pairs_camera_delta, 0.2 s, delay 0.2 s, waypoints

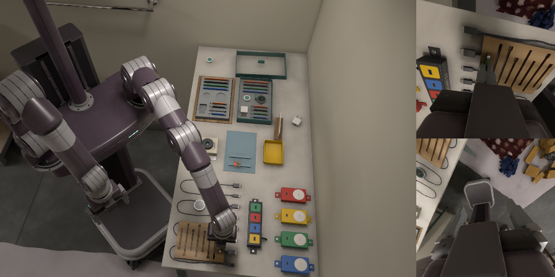R -306 224 1157, 0 54 84, -75 56 -36, 94. L 46 367 1302, 0 55 84, -99 -9 5, 3. Base. Camera 2146, 0 -54 -84

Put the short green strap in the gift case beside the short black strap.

R: position x=+0 y=+0 z=+0 rotation rx=+0.1 ry=+0.0 rz=+0.0 | L: position x=+0 y=-11 z=-17 grip=-3 | base forward=+0 left=+0 turn_left=+0.0
